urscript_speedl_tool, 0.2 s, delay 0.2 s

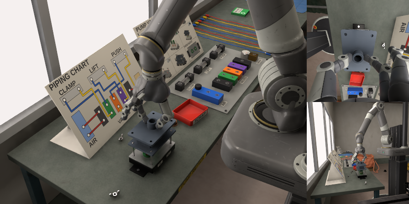R -6 724 864, 0 100 -1, -83 0 56, 29, tips 0 -27 175, 30 95 176, 0 25 178, -30 95 176. Camera 1671, 0 60 80, 100 0 0

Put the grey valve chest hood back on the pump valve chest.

speedl(in_tool([0.001, 0.000, 0.099, 0.00, 0.00, 0.00]), a=5)
rq_move(232)
set_thumb([0.000, 0.000, 0.000])
set_index([0.000, 0.000, 0.000])
set_middle([0.000, 0.000, 0.000])
set_ring([0.000, 0.000, 0.000])
